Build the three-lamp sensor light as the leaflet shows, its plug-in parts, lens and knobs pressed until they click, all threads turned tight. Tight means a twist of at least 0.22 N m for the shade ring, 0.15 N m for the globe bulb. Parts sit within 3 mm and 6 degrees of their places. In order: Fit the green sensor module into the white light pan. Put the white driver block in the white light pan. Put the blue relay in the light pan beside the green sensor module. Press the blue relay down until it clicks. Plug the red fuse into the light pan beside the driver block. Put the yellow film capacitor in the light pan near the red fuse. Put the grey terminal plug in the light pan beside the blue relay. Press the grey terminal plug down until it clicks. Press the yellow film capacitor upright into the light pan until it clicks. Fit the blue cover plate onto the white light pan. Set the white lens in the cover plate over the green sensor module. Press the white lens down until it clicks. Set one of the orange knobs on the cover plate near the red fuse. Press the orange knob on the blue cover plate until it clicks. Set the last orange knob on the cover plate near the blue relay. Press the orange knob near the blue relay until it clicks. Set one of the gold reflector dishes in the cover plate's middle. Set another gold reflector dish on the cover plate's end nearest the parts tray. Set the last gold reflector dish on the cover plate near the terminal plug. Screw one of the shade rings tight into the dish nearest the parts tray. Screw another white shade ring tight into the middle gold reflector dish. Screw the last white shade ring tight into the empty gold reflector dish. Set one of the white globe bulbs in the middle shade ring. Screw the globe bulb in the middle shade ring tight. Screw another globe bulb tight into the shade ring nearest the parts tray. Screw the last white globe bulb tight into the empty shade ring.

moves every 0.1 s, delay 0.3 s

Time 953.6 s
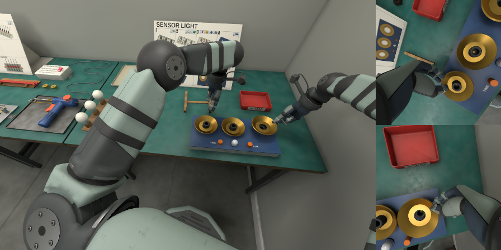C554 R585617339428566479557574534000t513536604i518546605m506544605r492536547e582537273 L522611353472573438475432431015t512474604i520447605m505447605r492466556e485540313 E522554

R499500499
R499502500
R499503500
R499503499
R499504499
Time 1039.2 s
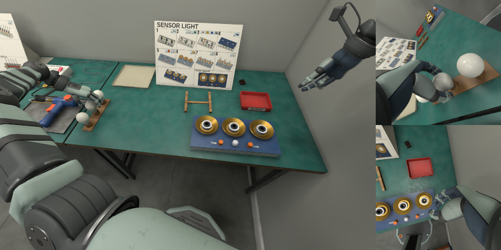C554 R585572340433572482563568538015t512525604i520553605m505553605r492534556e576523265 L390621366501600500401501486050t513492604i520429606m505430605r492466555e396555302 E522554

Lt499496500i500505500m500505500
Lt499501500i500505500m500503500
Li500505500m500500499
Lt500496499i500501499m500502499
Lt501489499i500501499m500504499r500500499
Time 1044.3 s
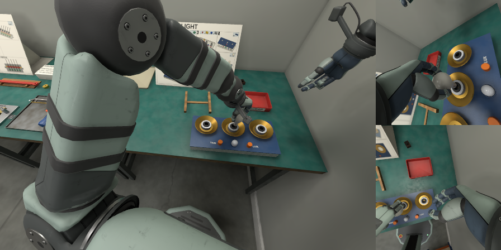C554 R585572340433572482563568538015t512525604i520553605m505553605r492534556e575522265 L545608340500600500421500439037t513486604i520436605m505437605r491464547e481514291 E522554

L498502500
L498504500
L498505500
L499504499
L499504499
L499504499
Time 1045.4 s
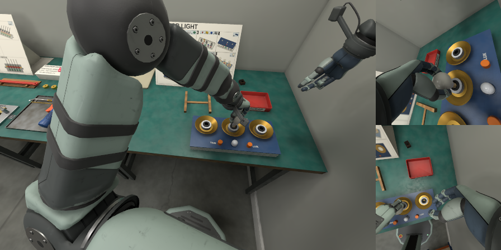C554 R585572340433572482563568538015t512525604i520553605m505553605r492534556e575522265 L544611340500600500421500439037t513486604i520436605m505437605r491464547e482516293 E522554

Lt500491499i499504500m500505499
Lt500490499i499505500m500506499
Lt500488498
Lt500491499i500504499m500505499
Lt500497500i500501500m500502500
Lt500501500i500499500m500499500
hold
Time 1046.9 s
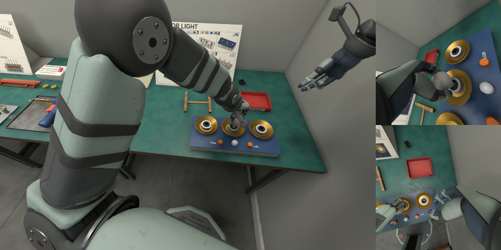C554 R585572340433572482563568538015t512525604i520553605m505553605r492534556e575522265 L544613340500600500421500439044t513490604i520432606m505434605r491464547e482517293 E522554

L499498499r501501504
L501497500t499500500r500501503
L503497502r500501503
L504498502
L503498504
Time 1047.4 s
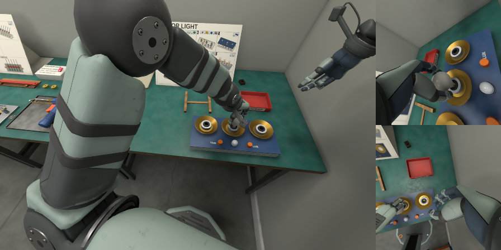C554 R585572340433572482563568538015t512525604i520553605m505553605r492534556e575522265 L544612340500600500421500439048t513491604i520431606m505431605r492465553e482516293 E522554

L500498511
L498499519t500496500
L503499523
L511499520t500492500
L519499511t501491500
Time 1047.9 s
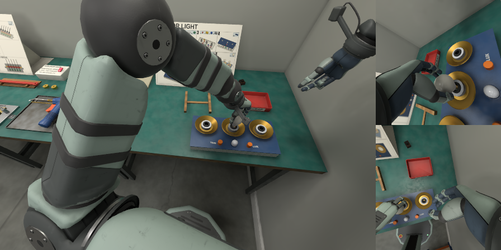C554 R585572340433572482563568538015t512525604i520553605m505553605r492534556e575523266 L546612342499600500421500439053t513496604i520431606m505431605r492466556e483518295 E522554

L523499501t503492500
L522499490t504494500e510508501
L516500482e504504500
L505501477t504501501e501498497
L495501475t504504501
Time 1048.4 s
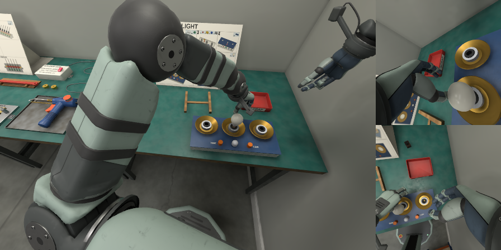C554 R585572340433572482563568538015t512525604i520553605m505553605r492534556e575522265 L552612350500600500421500439045t510489604i520431606m505431605r492466556e486523298 E522554

L486501479500499500500t503507501
L478502487t501509500
L475501498t498510500
L475501508t495510500
L481500518t493507500
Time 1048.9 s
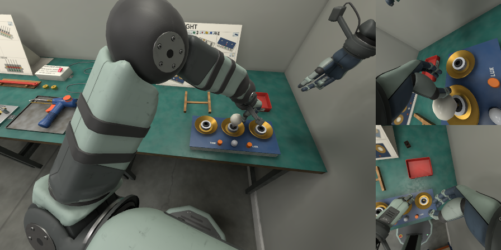C554 R585572340433572482563568538015t512525604i520553605m505553605r492534556e574522265 L554612340500600500421500439040t516484605i520431606m505431605r492466556e486520295 E522554

L489500524t491502499
L501499524t492497499
L511499519t495493500
L519500510t498494500
L521500501t501494500
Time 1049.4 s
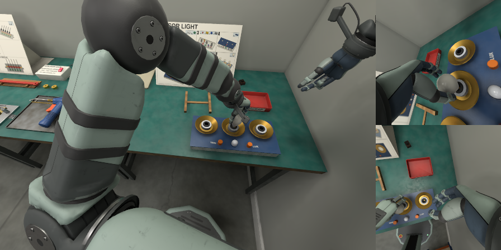C554 R585572340433572482563568538015t512525604i520553605m505553605r492534556e575523266 L546612345500600500421500438056t514499604i520431606m505431605r492466556e481519298 E522554

L520499490t502495500
L515499482t505498501
L506500476t507500501
L496501474t508504501
L485502478t507507501
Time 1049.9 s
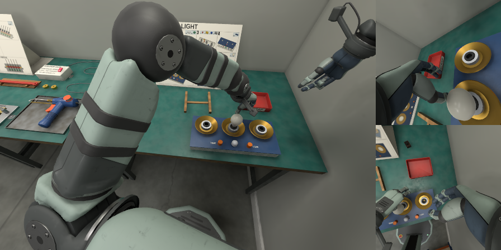C554 R585572340433572482563568538015t512525604i520553605m505553605r492534556e575522265 L554612349500600500421500438046t506489603i520431606m505431605r492466556e486524299 E522554

L477502487t503509500
L474501498t499509500
L475501508t496508500
L481500517t494505500
L489500523t492501500
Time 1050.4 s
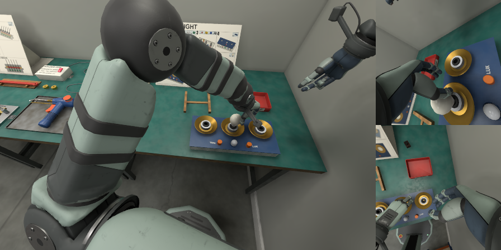C554 R585572340433572482563568538015t512525604i520553605m505553605r492534556e574522265 L553612340500600500421500438043t518486605i520431606m505431605r492466556e484519295 E522554

L501500524t492496500
L511499520t494492500
L519499510t498491500
L521499501t501492500
L519500490t502494500
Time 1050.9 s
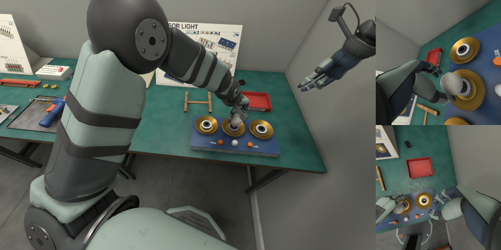C554 R585572340433572482563568538015t512525604i520553605m505553605r492534556e575523266 L546613347500600500421500438056t512499604i520431606m505431605r492466556e482520300 E522554

L514499482t504496500
L505501476t505499501
L496502475t507503501
L485502478t506507501
L478502486t504509500
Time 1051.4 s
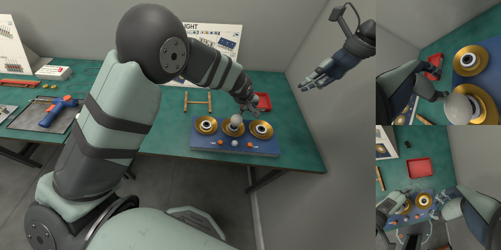C554 R585572340433572482563568538015t512525604i520553605m505553605r492534556e575522265 L556613347500600500421500438042t507485604i520431606m505431605r492466556e487524299 E522554

L482501494t500510500
Lt497509500
Lt495507500
Lt494505500
Lt494503500
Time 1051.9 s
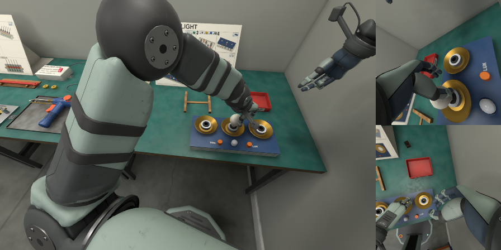C554 R585572340433572482563568538015t512525604i520553605m505553605r492534556e575522266 L551613339500600500421500438045t518488604i520431606m505431605r492466556e485519295 E522554

Lt493501500
Lt494499500
L498499500t494497499
Lt494496499
L497499501t494495499
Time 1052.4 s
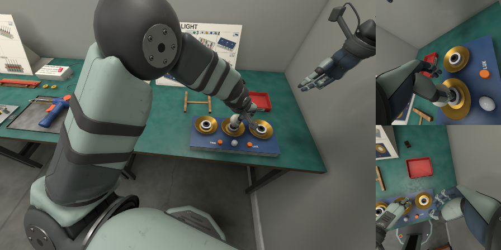C554 R585572340433572482563568538015t512525604i520553605m505553605r492534556e575522266 L551613339500600500421500438053t515496605i520431606m505431605r492466556e484519295 E522554

L490499505
L483499510t495495500
L483499517t494494500
L490499523t494492500
L501500523t496491500
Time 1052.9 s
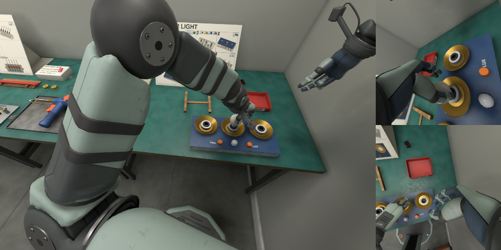C554 R585572340433572482563568538015t512525604i520553605m505553605r492534556e575523266 L548613340500600500421500438052t513495604i520431606m505431605r492466556e483519296 E522554

L511500519t500492500
L518500510t503498500
L521499502t504501500
L519499491t504503500
L516499483t505504501
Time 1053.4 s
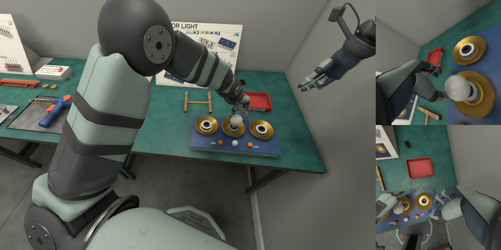C554 R585572340433572482563568538015t512525604i520553605m505553605r492534556e575523265 L548614350500600500421500438045t508488604i520431606m505431605r492466556e482522300 E522554

L508501474t506505501
L499502469t507507501
L486502472t506509500
L475500483t502508500
L472499497t499501500
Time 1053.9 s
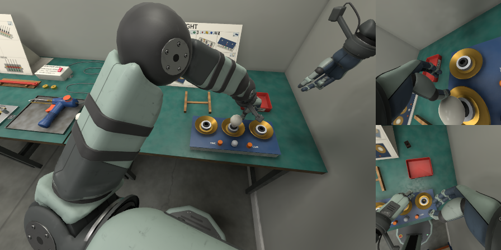C554 R585572339433572482563568538015t512525604i520553605m505553605r492534556e574522265 L556613343500600500421500438042t512485605i520431606m505431605r492466556e487523297 E522554

L474500507t497498500
L482500507
L491500502
L497500498
hold
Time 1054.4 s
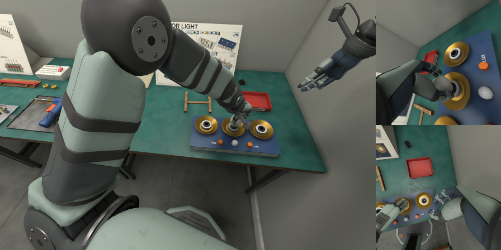C554 R585572340433572482563568538015t512525604i520553605m505553605r492534556e575523265 L545614340500600500421500438049t514492605i520431606m505431605r492466556e482518296 E522554

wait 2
Lt500499500i500501500m500501500
Lt500496500i500505500m500505500
hold
Lt500496500i500505500m500505500
Lt500496500i500506500m500505500
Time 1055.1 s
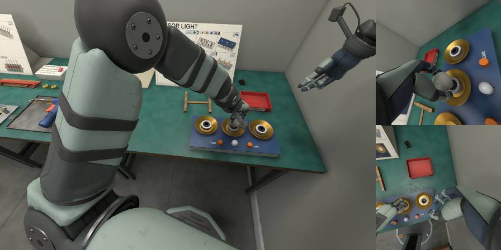C554 R585572340433572482563568538015t512525604i520553605m505553605r492534556e575522265 L544614340500600500421500438048t513491605i520431606m505431605r492466556e481517296 E522554

Lt500496500i500501500m500505500
Lt500498500i500502500m500501500
Lt500490498i499505499m500503499r500500498
Lt501482496i499509498m500507498
Lt501480495i499511497m500509497r500500497
L499499499500501500500t502480495i499512497m500511497
L499499499500508500500r500500498
L499498500500516499500i499512498r500500498
L499498499500521499500t501480496r500500498
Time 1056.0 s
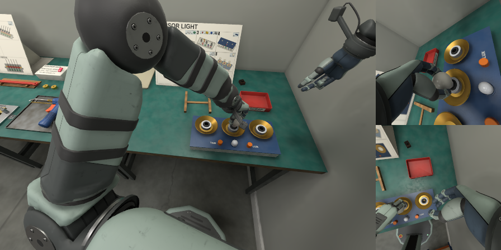C554 R585572340433572482563568538015t512525604i520553605m505553605r492534556e575522265 L544614340500600500421500438035t513485604i520437605m505437605r492466553e481517296 E522554

L499498499500522500500
L499499499501521500500r500500498
L498499499501521500500
L498499499500521500500
L498499499500522500500r500499498
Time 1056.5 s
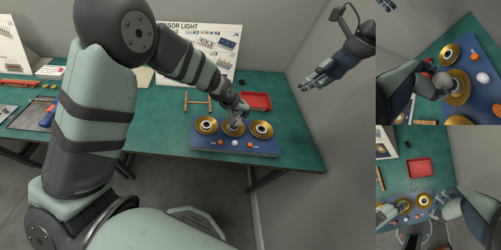C554 R585572340433572482563568538015t512525604i520553605m505553605r492534556e575522265 L544614340500600500406500466035t513485604i520437605m505438605r492466550e477519301 E522554

L498499499500521500500
L498499499500521500500
L498499499500521500500
L498499499500521500500r500499499
L497499499500521500500
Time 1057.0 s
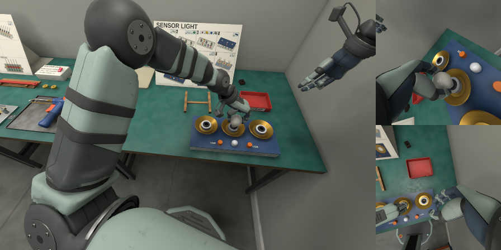C554 R585572340433572482563568538015t512525604i520553605m505553605r492534556e575522265 L544614340500600500400500504035t513485604i520437605m505438605r492465548e474524307 E522554

L497499499500521500500
L497499500500521500500
L497499499500522500500
L497499499500521501500
L497499500500521501500
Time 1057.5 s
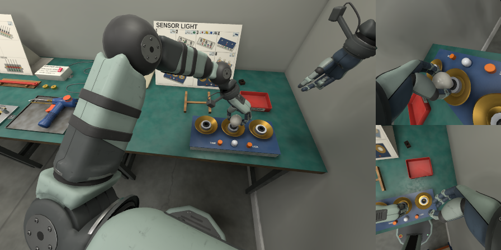C554 R585572340433572482563568538015t512525604i520553605m505553605r492534556e575522265 L544614339501600500408500538035t513485604i520436605m505437605r492464547e475531313 E522554

L497499500500521500500
L497500500500521500500
L496500500500521501500
L496500500500521501500
L496500500500521500500
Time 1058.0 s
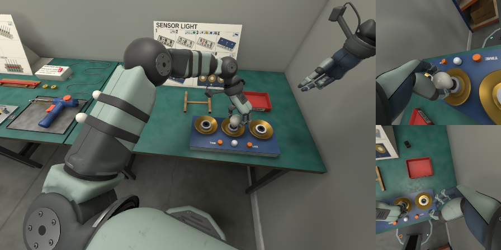C554 R585572340433572482563568538015t512525604i520553605m505553605r492534556e574522265 L544614340501600500430501571035t512484604i520436606m505437605r492464547e478541318 E522554

L496499500500521500500t504482496i498514497m500512496
L496500500500521501500
L496500500500520501500e515524497
L496500500500521501500e517520495
L495500500500520501500e519522492
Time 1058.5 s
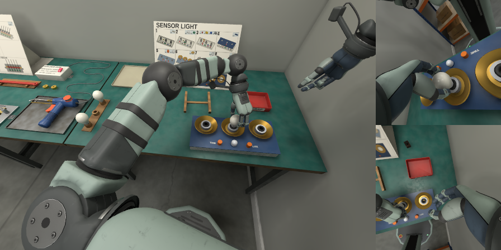C554 R585572340433572482563568538015t512525604i520553605m505553605r492534556e574522265 L544614340501600500466501594035t512484604i520436606m505437605r492464547e482554321 E522554

L495500500500513501500
L495500500500505501500
hold
Lt499481496m501511497
hold
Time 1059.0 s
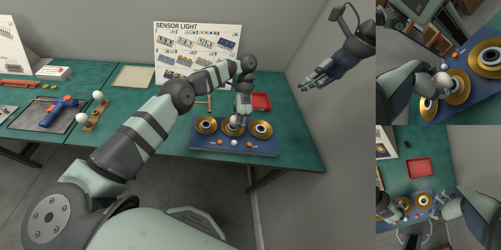C554 R585572340433572482563568538015t512525604i520553605m505553605r492534556e574522265 L544614340500600499496501600035t515484604i519436605m504437605r492464547e490564319 E522554

L496500500501503500500
L497500500501507500500
L498500499500511501500e516513490
L498500499500513501500
L497500499500498500500t498481495i499515497m501512496
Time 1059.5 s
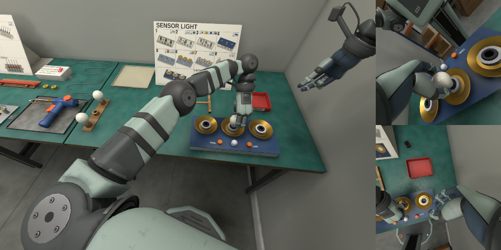C554 R585572340433572482563568538015t512525604i520553605m505553605r492534556e574522266 L545614340501600500500500600035t514484605i519436605m504437605r492464547e491565318 E522554

hold
hold
hold
hold
Lt498485497i500511498m500509498
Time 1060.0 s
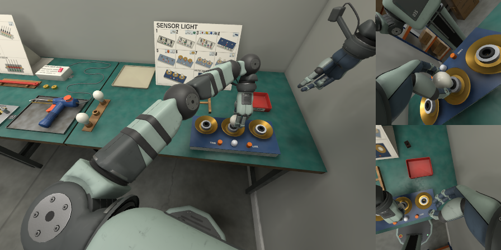C554 R585572340433572482563568538015t512525604i520553605m505553605r492534556e575522266 L545614340501600499504501600035t514484604i519436605m505437605r492464547e493566317 E522554

L497501499t499495499i500504499m500503499
L498500499t500501500i500499500m500499500
Le500496500
L498499498t500501500
L498495498t500501500i499500500m500499500
L498484498t500503500i500498500m500498500
L495473499500499500500t500508500i500493500m500494500r500501502
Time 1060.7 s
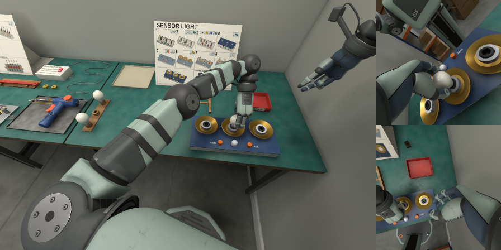C554 R585572340433572482563568538015t512525604i520553605m505553605r492534556e575522265 L545614340501600499504501600038t514485604i520434605m504435605r492464547e493565317 E522554

L483472500501495500500t499509500i500491500m501491500r500502505e478467507
L469479500500491500500t499506500i500495500m501494500r500502505
L456488501500488499500i500499500r500501505
L449498501500488499500r500500504
L446501501500489500500i501501500r500500503
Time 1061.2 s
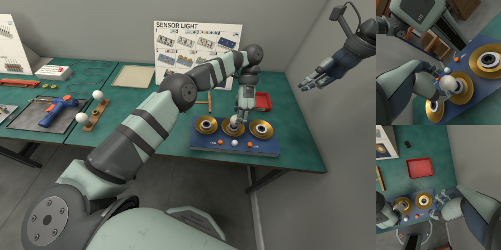C554 R585572340433572482563568538015t512525604i520553605m505553605r492534556e574522265 L543606340500600500502500600051t514492605i519427606m505429605r492465549e489556317 E522554

L446502501499489500500r500500502
L446503501499489500500i500501500
L447503502500489501500
L447502502500489501500
L446502502500489501500
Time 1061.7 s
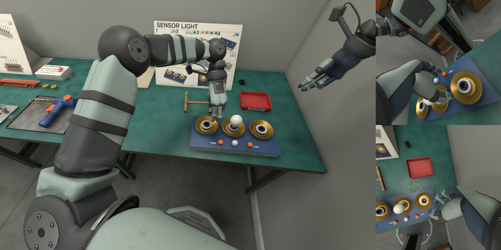C554 R585572340433572482563568538015t512525604i520553605m505553605r492534556e575522265 L518603341501600500480500598055t513494605i520426606m505426605r492466555e466535319 E522554

L447502502500489500500
L447502502500489500500
L447503502500489501500
L447503502500489501500
L448502502500489501500
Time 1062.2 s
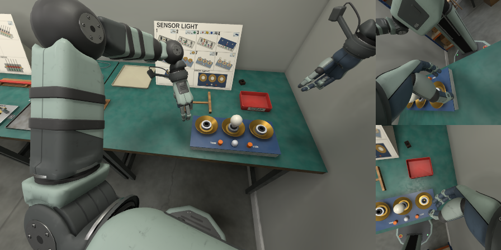C554 R585572340433572482563568538015t512525604i520553605m505553605r492534556e575522265 L490605343501600500460500592055t513494605i520427606m505426605r492466555e451525313 E522554

L447502502500489501500
L447502502500489500500
L446502502500488500500
L447502502500488501500
L448502502500489501500
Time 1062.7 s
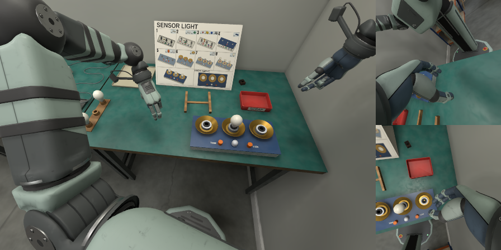C554 R585572340433572482563568538015t512525604i520553605m505553605r492534556e575522265 L462607344500600500442500582055t513494605i520427606m505426605r492466555e438522309 E522554

L447502502500489501500
L448502502500489501500
L447502502500489501500
L448502502500489500500
L447503502500488500500
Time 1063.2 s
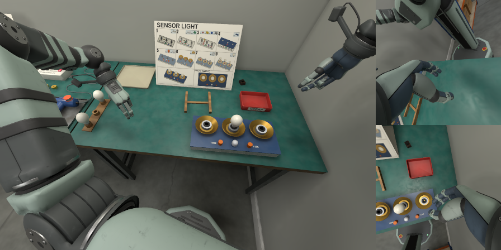C554 R585572340433572482563568538015t512525604i520553605m505553605r492534556e575522265 L434608346500600500426500567055t513494605i520427606m505426605r492466555e423525306 E522554

L448504501500488501500
L449506501500489501500
L452507501500490501500
L460508501500491501500
L469507501501492501500
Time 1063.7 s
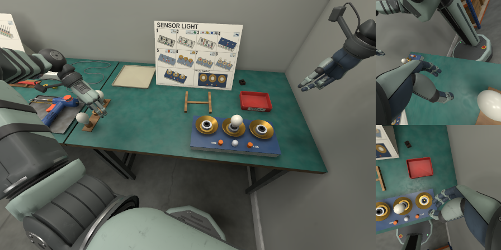C554 R585572340433572482563568538015t512525604i520553605m505553605r492534556e576523265 L406610347500600500414500550055t513494605i520427606m505426605r492466555e406535302 E522554

L483504500
L494501499
L500499498500500500500
hold
hold
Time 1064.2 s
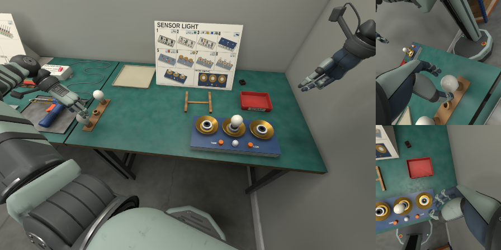C554 R585572340433572482563568538015t512525604i520553605m505553605r492534556e576523265 L387614349500600500407500537055t513494605i520427606m505426605r492466555e397547300 E522554

L503505498
L507513498
L506517498
L503516498
L501510498500500500500
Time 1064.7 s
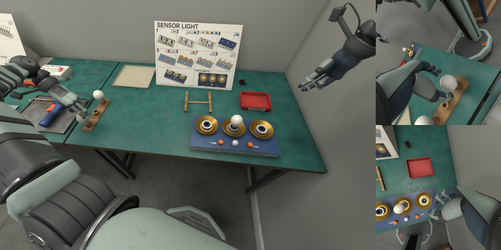C554 R585572340433572482563568538015t512525604i520553605m505553605r492534556e576523265 L387615349500600500407500537055t513494605i520427606m505426605r492466555e396547300 E522554

hold
hold
hold
hold
L501499498
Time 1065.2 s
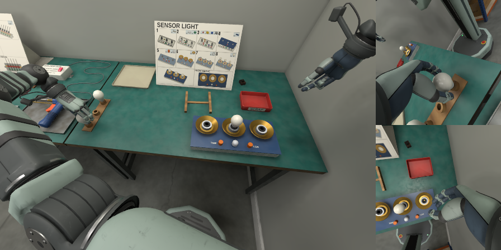C554 R585572340433572482563568538015t512525604i520553605m505553605r492534556e576523265 L388622348500600500407500537055t513494605i520427606m505426605r492466555e397549302 E522554

L502499497
L502498497
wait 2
Li500499500
L500500499t500496500i500503500m500504500
L499501500t500495500i500504500m500505500
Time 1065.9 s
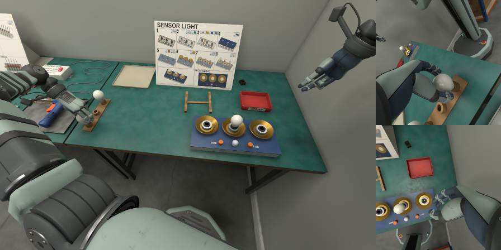C554 R585572340433572482563568538015t512525604i520553605m505553605r492534556e576523265 L389622348500600500407500537055t513494605i520427606m505426605r492466555e397549301 E522554

L499500500m500505500
Lt500495500i500504500m500505500
Lt500496500i500504500m500505500
Lt500496500i500505500m500505500
Lt500496500i500505500m500505500
L500497498t500496500i500505500m500505500
